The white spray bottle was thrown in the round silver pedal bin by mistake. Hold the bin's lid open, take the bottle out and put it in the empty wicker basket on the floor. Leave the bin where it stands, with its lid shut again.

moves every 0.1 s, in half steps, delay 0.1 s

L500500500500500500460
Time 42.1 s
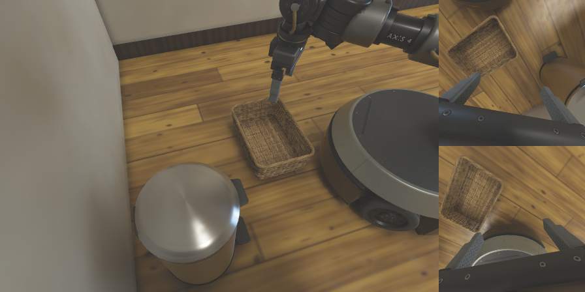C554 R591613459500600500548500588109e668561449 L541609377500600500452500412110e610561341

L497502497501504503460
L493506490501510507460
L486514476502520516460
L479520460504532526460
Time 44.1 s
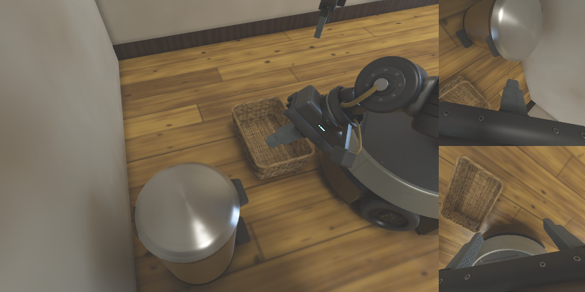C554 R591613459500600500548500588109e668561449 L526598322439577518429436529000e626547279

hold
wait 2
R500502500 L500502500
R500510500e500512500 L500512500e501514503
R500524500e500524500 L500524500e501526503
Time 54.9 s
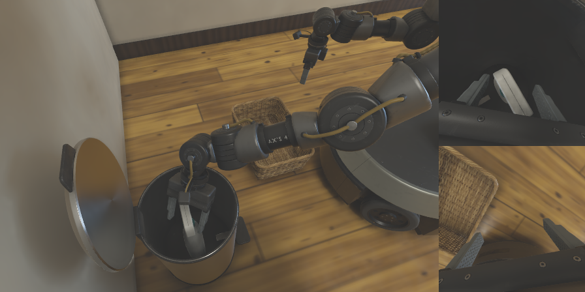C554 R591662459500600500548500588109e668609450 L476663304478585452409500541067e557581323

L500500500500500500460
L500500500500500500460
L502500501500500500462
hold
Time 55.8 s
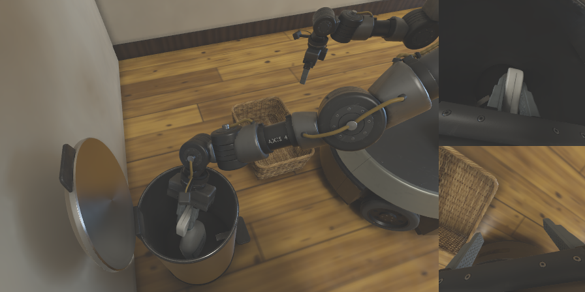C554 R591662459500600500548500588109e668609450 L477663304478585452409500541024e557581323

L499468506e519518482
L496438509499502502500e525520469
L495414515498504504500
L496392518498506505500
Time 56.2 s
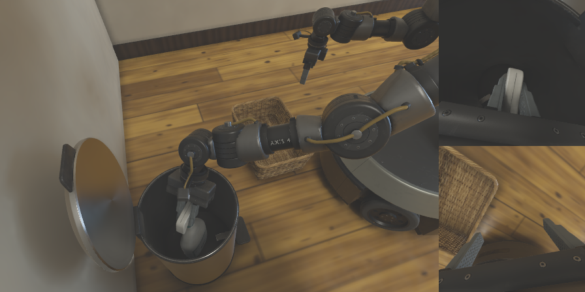C554 R591662459500600500548500588109e668609450 L477656306479585453409501542024e562584317

L497382521495508506500
L498378525495512506500
L498380525493516506500
L497380523492518508500
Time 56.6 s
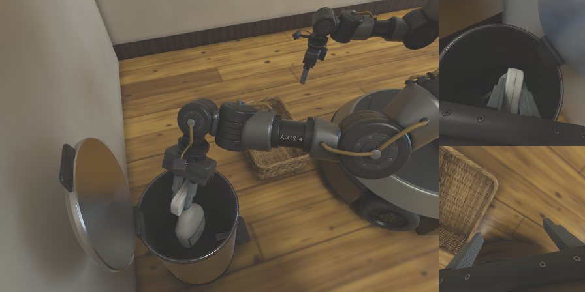C554 R591662459500600500548500588109e668609450 L477634310474584452413501549024e564585309

L498378519491518509500
L501378513491520509500
L501376507490524509500
L504376491489530510500
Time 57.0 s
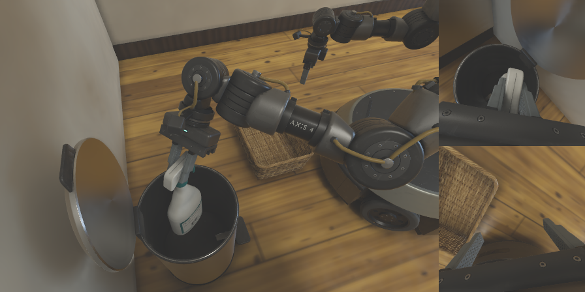C554 R591662459500600500548500588109e668609450 L477611314464580452420500560024e564582304

L505378478490532513500
L506380476490530513500e512492464
L504384486491528511500e501490478
L505398513493528510500
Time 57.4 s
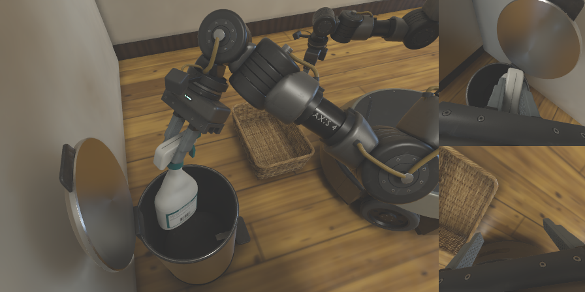C554 R591662459500600500548500588109e668609450 L478588310450575456435501576024e566581298

L506418544495528511500
L512446580498530510500
L518468602500530511500
L522488617500530511500
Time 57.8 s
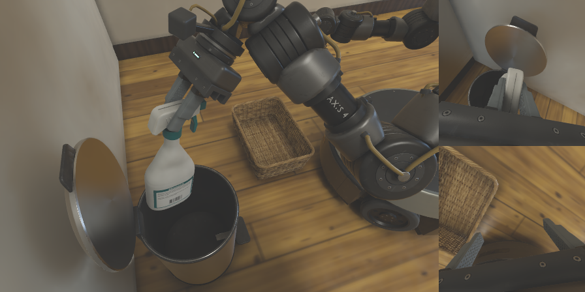C554 R591662459500600500548500588109e668609450 L480575321438571466451499587024e565583305

L524494618497530512500
L524502618495530511500
L526506614495528511500
L533510613496526509500
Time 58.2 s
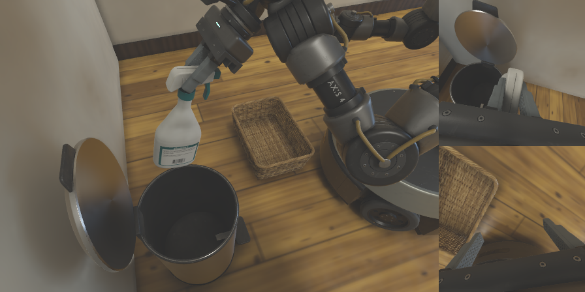C554 R591662459500600500548500588109e668609450 L485575345428567479470498596024e565586311

L538514611497526507500
L546520608496526505500e498502514
L551524602495524502500
L558530596495524498500
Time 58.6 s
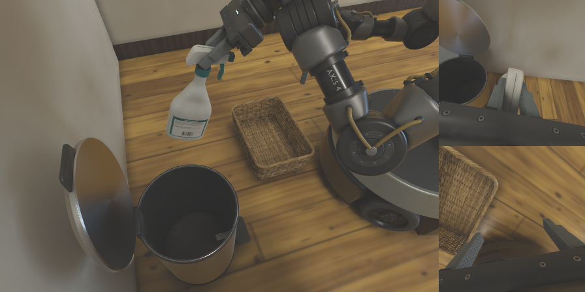C554 R591662459500600500548500588109e668609450 L494580367424564491488500599024e566588316

L564534592495524496500
L574540585497524492500
L578542576498522490500
L583546570498520486500
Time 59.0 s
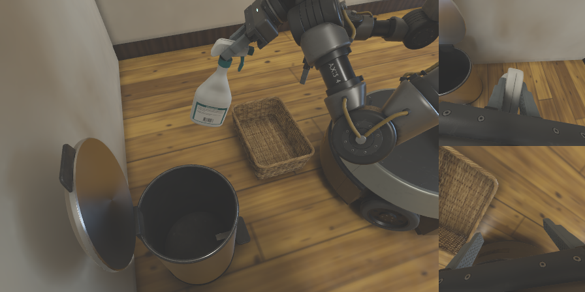C554 R591662459500600500548500588109e668609450 L507588385428569502505503600024e571593325

L585550564497520483500
L585556560498520484500
L582558561499518487500
L576562560499516487500
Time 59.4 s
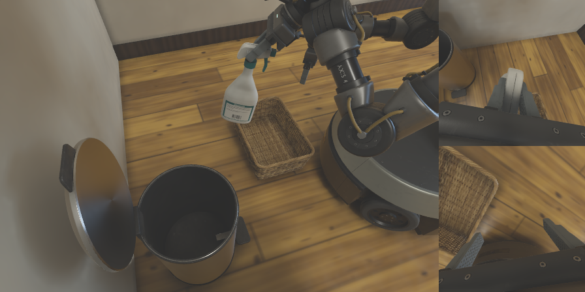C554 R591662459500600500548500588109e668609450 L524600398438578510519502598024e581600332

L572566559499516487500
L568572559499514488500
L561574556500510491500
L549570548499506493500
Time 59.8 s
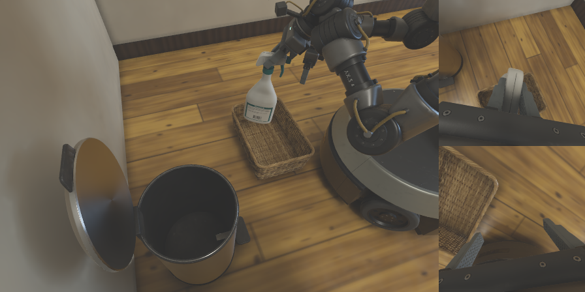C554 R591662459500600500548500588109e668609450 L539615410447583516529501596024e587603335

L536560538498504495500
L524542526
L512524516
L504508506
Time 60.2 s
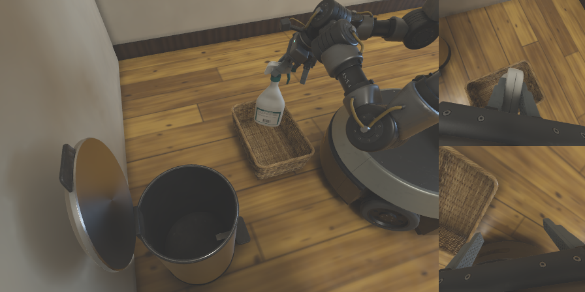C554 R591662459500600500548500588109e668609450 L545627417450585517532500595024e586602335

hold
hold
hold
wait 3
L502494501
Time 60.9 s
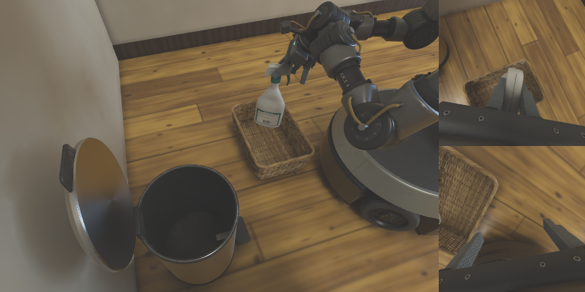C554 R591662459500600500548500588109e668609450 L546628418450585516532500595024e586602335

hold
L502492501
hold
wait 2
L503512499
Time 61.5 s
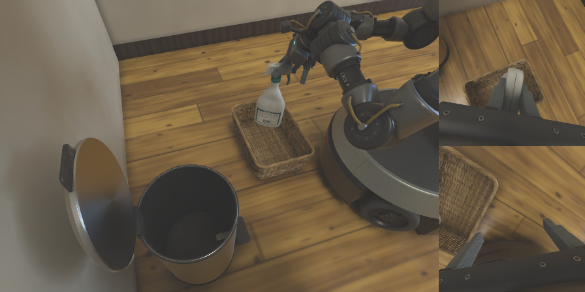C554 R591662459500600500548500588109e668609450 L546627418450585516532500595024e586602336

L503530499
L501556498
L500576500
L501588498
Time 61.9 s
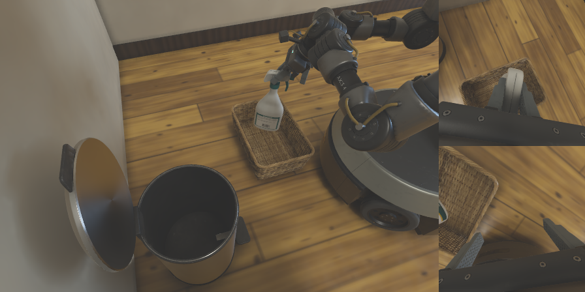C554 R591662459500600500548500588109e668609450 L546639418450585517532499595024e581600332

L501590498
L503588499e482490505
L503584499
L503564499
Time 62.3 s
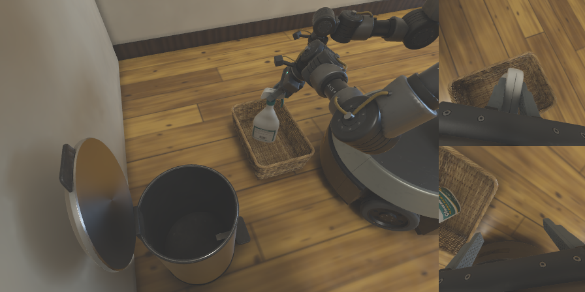C554 R591662459500600500548500588109e668609450 L545658418450585517532500595024e575596332

L503544499
L504526500
L503518499
L502510501
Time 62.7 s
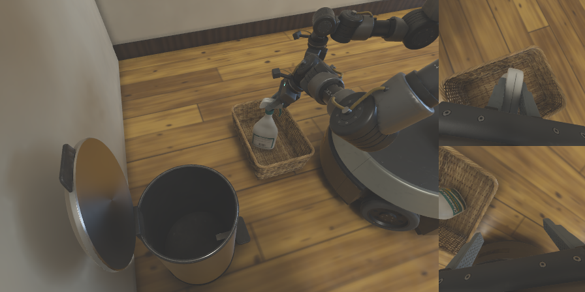C554 R591662459500600500548500588109e668609450 L546666418450585517532500595024e575597334

L502508501
hold
hold
hold
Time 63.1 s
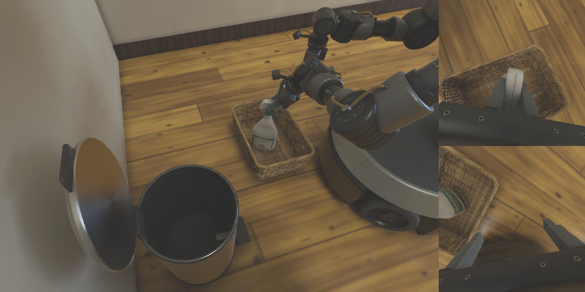C554 R591662459500600500548500588109e668609450 L546667418450585516531500595024e575597335

L502496501
L500496500500500500500
hold
hold
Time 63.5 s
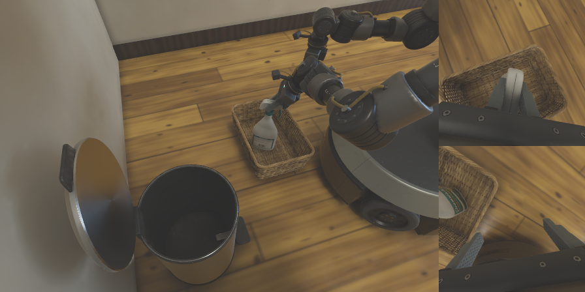C554 R591662459500600500548500588109e668609450 L546667418450585516531500595024e575597334

hold
hold
L502496501
L500500500500500500536
